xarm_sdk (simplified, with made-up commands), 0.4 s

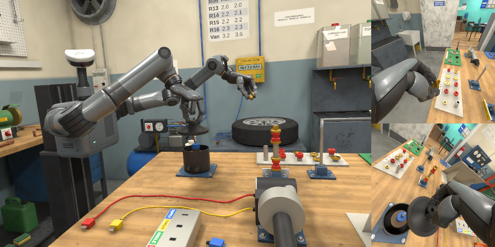R 622 -145 215, -1 0 -100, 98 -21 -1, 20, tips 17 26 123, 25 63 125, 6 62 125, -13 42 57. L 800 150 267, 34 -46 -82, -81 -59 0, 9, tips 17 -32 124, 25 -59 125, 6 -55 125, -14 -43 56. Base. Camera 901 -1045 374, -32 93 -18, 95 31 -7
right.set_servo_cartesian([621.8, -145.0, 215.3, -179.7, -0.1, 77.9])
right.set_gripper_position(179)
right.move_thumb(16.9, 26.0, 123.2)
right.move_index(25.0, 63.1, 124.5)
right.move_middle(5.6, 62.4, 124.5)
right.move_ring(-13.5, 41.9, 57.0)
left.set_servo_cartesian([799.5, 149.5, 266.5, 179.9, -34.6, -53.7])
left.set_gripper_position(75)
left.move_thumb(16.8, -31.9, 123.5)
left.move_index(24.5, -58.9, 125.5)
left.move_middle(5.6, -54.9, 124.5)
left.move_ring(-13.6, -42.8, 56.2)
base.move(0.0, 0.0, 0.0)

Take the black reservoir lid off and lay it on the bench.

right.set_servo_cartesian([636.3, -225.9, 177.1, -179.6, -0.2, 73.2])
right.set_gripper_position(49)
right.move_thumb(20.7, 55.4, 112.4)
right.move_index(23.9, 47.8, 118.7)
right.move_middle(5.6, 47.2, 117.4)
right.move_ring(-13.4, 42.1, 57.0)
left.set_servo_cartesian([799.4, 149.0, 266.8, 179.9, -34.6, -53.7])
left.set_gripper_position(0)
left.move_thumb(19.0, -43.4, 120.5)
left.move_index(23.5, -49.7, 122.2)
left.move_middle(5.6, -53.0, 123.1)
left.move_ring(-13.4, -42.4, 56.8)
base.move(0.1, 0.0, 0.0)
